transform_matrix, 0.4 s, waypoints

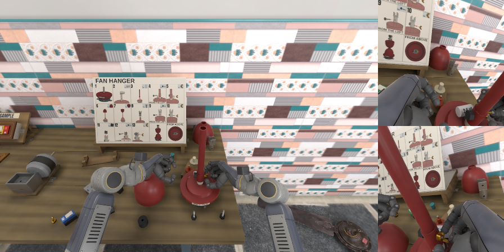R 521 -55 847, 3 82 -57, 100 1 7, 9, tips 18 30 106, 18 64 107, 6 44 74, -10 40 66, -21 39 59. L 525 47 876, 1 -80 -61, -100 -2 0, 17, tips 17 -24 107, 17 -69 107, 6 -44 74, -10 -40 66, -21 -39 59. Base. Head 0 36. Camera 121 0 1378, 81 0 -59, 0 -100 0
right matrix: -0.058 0.998 0.032 0.521 0.572 0.007 0.820 -0.055 0.818 0.066 -0.571 0.847; gripper: 0.009; thumb: 0.018 0.030 0.106; index: 0.018 0.064 0.107; middle: 0.006 0.044 0.074; ring: -0.010 0.040 0.066; little: -0.021 0.039 0.059
left matrix: 0.015 -1.000 0.015 0.525 -0.605 -0.021 -0.796 0.047 0.796 0.003 -0.605 0.876; gripper: 0.017; thumb: 0.017 -0.024 0.107; index: 0.017 -0.069 0.107; middle: 0.006 -0.044 0.074; ring: -0.010 -0.040 0.066; little: -0.021 -0.039 0.059
base: 0.000 0.000 0.000
head: 0.002 0.627

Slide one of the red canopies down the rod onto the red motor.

right matrix: -0.021 1.000 0.010 0.520 0.572 0.004 0.820 -0.097 0.820 0.023 -0.572 0.854; index: 0.018 0.065 0.108
left gripper: 0.018
